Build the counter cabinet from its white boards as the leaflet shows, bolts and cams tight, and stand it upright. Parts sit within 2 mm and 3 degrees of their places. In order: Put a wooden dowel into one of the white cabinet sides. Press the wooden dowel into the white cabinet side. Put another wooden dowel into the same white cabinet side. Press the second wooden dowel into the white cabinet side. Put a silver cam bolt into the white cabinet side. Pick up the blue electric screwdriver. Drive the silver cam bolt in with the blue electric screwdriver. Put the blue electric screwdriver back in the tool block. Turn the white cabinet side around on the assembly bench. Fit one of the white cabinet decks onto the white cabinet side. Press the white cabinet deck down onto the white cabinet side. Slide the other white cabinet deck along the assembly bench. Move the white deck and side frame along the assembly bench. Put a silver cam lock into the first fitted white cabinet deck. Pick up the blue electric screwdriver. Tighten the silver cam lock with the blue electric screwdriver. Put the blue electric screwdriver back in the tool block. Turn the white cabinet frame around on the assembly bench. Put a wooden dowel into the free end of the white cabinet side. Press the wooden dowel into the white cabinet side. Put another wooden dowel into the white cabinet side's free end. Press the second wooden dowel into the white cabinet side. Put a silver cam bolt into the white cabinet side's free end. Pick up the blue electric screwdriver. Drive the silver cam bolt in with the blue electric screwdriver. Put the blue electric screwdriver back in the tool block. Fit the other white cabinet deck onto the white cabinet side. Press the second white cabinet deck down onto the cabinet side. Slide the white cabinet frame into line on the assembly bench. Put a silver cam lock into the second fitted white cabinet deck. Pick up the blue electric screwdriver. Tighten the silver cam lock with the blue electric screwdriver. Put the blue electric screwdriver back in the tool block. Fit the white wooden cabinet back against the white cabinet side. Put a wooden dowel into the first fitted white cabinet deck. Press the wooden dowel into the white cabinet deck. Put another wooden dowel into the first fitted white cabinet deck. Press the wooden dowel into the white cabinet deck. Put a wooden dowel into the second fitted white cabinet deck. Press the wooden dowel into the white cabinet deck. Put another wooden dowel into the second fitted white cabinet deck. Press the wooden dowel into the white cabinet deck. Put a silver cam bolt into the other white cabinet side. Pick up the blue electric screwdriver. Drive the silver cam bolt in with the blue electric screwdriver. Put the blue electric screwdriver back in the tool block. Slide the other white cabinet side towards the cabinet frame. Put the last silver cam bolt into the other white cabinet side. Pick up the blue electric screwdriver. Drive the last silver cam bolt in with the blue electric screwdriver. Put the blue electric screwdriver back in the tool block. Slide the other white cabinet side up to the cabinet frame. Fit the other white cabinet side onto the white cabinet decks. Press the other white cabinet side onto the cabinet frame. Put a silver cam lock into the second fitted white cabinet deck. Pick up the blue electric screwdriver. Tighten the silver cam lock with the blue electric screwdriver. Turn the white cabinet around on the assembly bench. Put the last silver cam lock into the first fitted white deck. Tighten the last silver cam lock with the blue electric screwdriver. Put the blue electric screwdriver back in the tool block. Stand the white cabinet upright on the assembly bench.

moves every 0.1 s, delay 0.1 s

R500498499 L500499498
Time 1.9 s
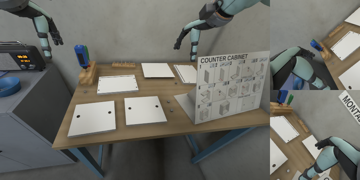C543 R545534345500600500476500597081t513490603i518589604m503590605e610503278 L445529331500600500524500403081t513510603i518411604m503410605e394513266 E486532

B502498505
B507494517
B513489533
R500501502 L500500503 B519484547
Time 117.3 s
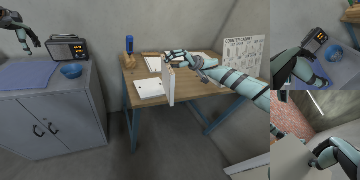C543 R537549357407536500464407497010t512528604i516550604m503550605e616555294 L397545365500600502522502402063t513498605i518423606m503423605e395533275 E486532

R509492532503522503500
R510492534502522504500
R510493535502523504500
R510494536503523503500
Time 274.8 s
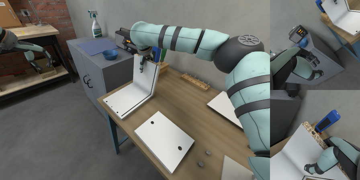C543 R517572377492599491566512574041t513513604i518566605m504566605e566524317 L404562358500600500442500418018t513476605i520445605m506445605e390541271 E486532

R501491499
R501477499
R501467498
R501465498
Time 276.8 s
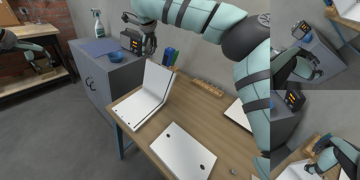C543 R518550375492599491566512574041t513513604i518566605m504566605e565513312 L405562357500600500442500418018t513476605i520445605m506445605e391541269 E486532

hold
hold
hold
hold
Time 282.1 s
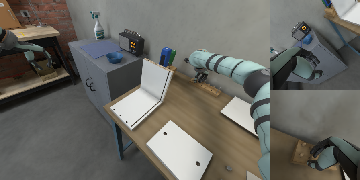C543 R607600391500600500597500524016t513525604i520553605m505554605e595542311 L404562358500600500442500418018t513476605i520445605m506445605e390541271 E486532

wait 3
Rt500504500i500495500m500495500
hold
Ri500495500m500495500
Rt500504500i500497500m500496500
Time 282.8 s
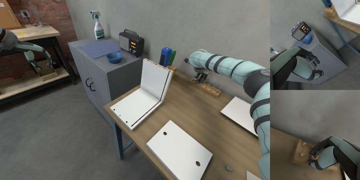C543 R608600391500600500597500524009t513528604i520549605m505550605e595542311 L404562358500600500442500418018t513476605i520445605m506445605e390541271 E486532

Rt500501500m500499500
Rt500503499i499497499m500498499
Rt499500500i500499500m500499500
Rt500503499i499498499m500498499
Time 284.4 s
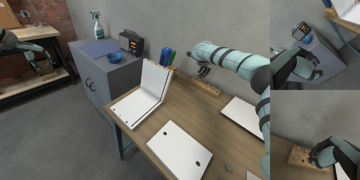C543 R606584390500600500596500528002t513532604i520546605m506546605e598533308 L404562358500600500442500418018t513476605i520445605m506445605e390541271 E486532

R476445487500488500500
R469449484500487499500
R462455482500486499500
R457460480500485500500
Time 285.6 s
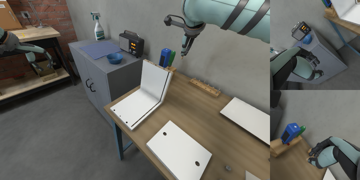C543 R550544366501600503557497582002t513532604i520546605m506546605e596513301 L404563359500600500442500418018t513476605i520445605m506445605e390542272 E486532

R444503474499484500500
R444507474500483500500
R445511474500483501500
R446515474499484501500
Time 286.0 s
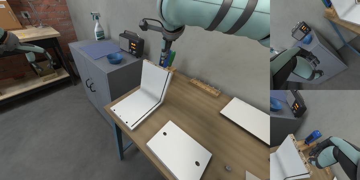C543 R526546355501600504535496594002t513532604i520546605m506546605e586510306 L404563359500600500442500418018t513476605i520445605m506445605e390542272 E486532

R447520475499484501500
R449525476500484501500
R452529477500484501500
R454534478500484501500
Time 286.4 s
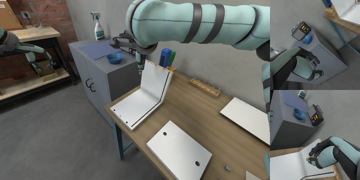C543 R503556344500600504512496599002t513532604i520546605m506546605e574513312 L404563359500600500442500418018t513476605i520445605m506445605e390542272 E486532

R459540481500485501500
R464546482500485500500
R471550485499487500500
R477555489499488501500
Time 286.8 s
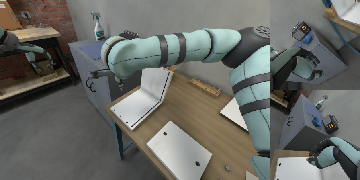C543 R486574337500600504489496599002t513532604i520546605m506546605e562524318 L404563359500600500442500418018t513476605i520445605m506445605e390542272 E486532

R485552492500490501500
R494543495500493501500
R499528497500496501500m500499500
R500511498
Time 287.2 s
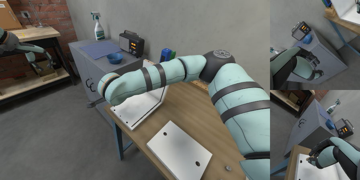C543 R480594334500600503477497597002t513532604i520546605m506546605e559537321 L404563359500600500442500418018t513476605i520445605m506445605e390542272 E486532

hold
R501499499
hold
hold
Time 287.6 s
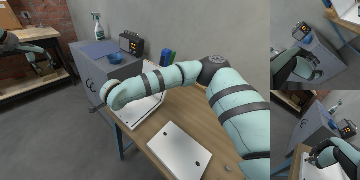C543 R480596334499600503476497597002t513532604i520546605m506546605e559538321 L404563359500600500442500418018t513476605i520445605m506445605e390542272 E486532

hold
R503499500
hold
R502498500
hold
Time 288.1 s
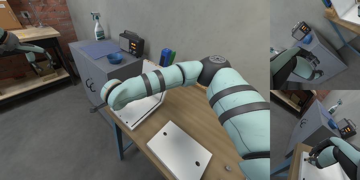C543 R480596334499600503476497597002t513532604i520546605m506546605e559538321 L404563359500600500442500418018t513476605i520445605m506445605e390542272 E486532

hold
R500500499
R500501499
R500502499
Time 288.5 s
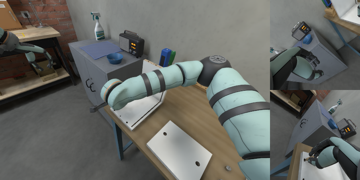C543 R480597334499600503476497597002t513532604i520546605m506546605e559538321 L404563359500600500442500418018t513476605i520445605m506445605e390542272 E486532

R501503499
R501503499
R501502499
R501502499
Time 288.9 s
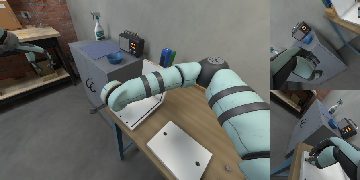C543 R480598334499600503476497597002t513532604i520546605m506546605e559540321 L404563359500600500442500418018t513476605i520445605m506445605e390542272 E486532

R501502499
hold
hold
hold
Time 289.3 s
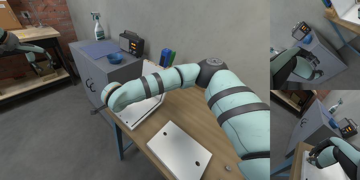C543 R480599334499600503476497597002t513531604i520546605m506546605e559540321 L404563359500600500442500418018t513476605i520445605m506445605e390542272 E486532

Rt500501500i499500500
Rt500501500i500500501
Rt500499500i500501500m500501500
Rt500498500i500502500m500502500
Rt500497500i500502499m500503500
Rt500497500i500503500m500504500
Rt500497500i500504500m500504500
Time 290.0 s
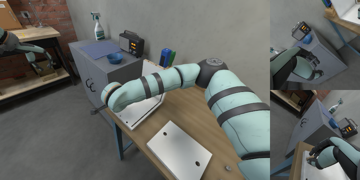C543 R480599334499600503476497597007t513529604i520548605m506548605e559540321 L404563359500600500442500418018t513476605i520445605m506445605e390542272 E486532

Ri500504500m500505500
Rt500498500i500504500
hold
R501496499t500498501
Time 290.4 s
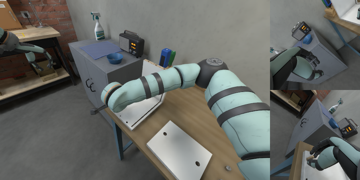C543 R480599334499600503476497597014t513526604i520553605m506553605e559540321 L404563359500600500442500418018t513476605i520445605m506445605e390542272 E486532

R501490499m500501501
R501487500
R501489501
R500492505
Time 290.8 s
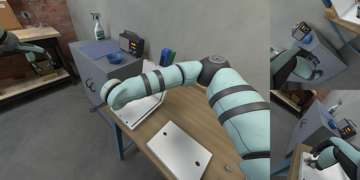C543 R480595335499600503476497597017t513525605i520553605m506554606e559538321 L404563359500600500442500418018t513476605i520445605m506445605e390542272 E486532

R499495509
R499498508
R499499503
R500498500
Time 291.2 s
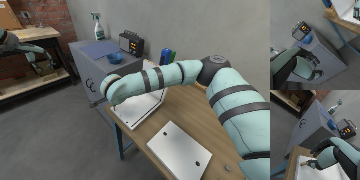C543 R479595338499600503476497597017t513525605i520553605m506554606e559538321 L404563359500600500442500418018t513476605i520445605m506445605e390542272 E486532

hold
hold
hold
R501500499
R501502499
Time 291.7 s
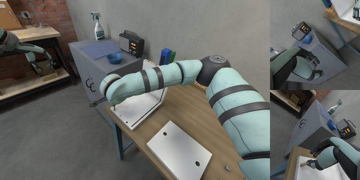C543 R479595338499600503476497597017t513525605i520553605m506554606e559538321 L404563359500600500442500418018t513476605i520445605m506445605e390542272 E486532

R501504499
R501505499
R501506499
R501508499
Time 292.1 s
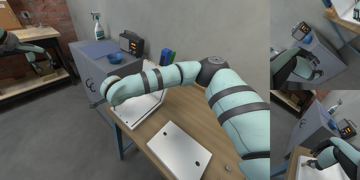C543 R479596338499600503476496597016t512525605i520553605m506554606e559539322 L404563359500600500442500418018t513476605i520445605m506445605e390542272 E486532

R501510500
R501511500t501499500
R501512500
R501514501
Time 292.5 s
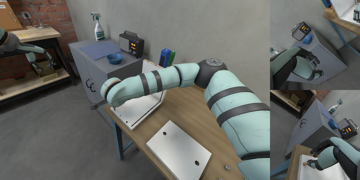C543 R479598338499600503476497597015t512526604i520553605m506554606e558541322 L404563359500600500442500418018t513476605i520445605m506445605e390542273 E486532

hold
Rt502498502
Rt502497502
Rt503497502
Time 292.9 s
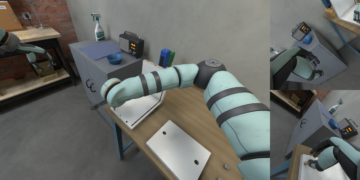C542 R479599339499600503476497597015t511527603i520553605m506554606e558541323 L404563360500600500442500418018t513476605i520445605m506445605e390542274 E486532

Rt503496502
R502513501
R502512501t504496502
R502505501
R501496501
R500482501501502500500t503495502
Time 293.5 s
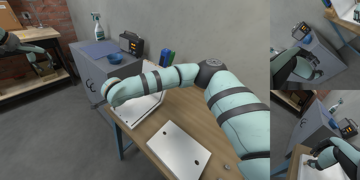C543 R479598338499600502476498597017t514524605i520553605m506554606e559540322 L404563359500600500442500418018t513476605i520445605m506445605e390542273 E486532

R501468499501505499500
R502460499500513495500t499501500
R504458501500521491500t498503499
R506457505500525490500t497503499
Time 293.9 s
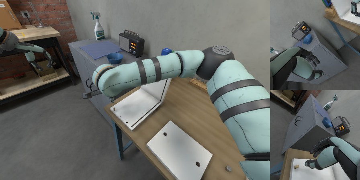C543 R480583339507600502495498600019t514523605i520553605m506554606e552526319 L404562358500600500442500418018t513476605i520445605m506445605e390542272 E486532

R510457511500526490500
R516457517500527490500
R522458521501528490500
R530459525503527491500
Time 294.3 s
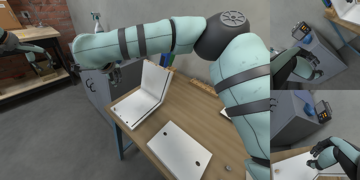C543 R487565346521598496534496594017t513525605i520553605m506554606e543510310 L404563359500600500442500418018t513476605i520445605m506445605e390542272 E486532

R536461529503525493500
R541466531503521495500e499494496
R545471533504518496500
R548476533504515498500
